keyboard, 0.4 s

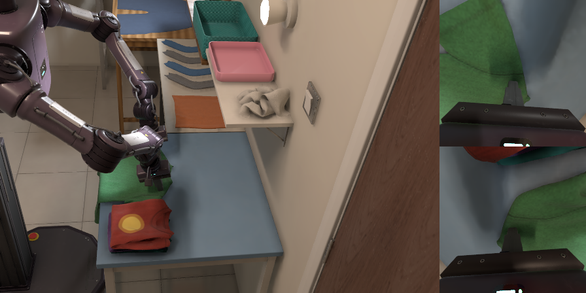R -108 1186 1200, 22 96 17, -96 24 -11, 0. L -131 1186 1367, 26 96 -10, 96 -24 16, 0. Base. Camera 1203, 6 63 77, 100 -9 0

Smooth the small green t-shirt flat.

R> d34 w5 L> d34 w4
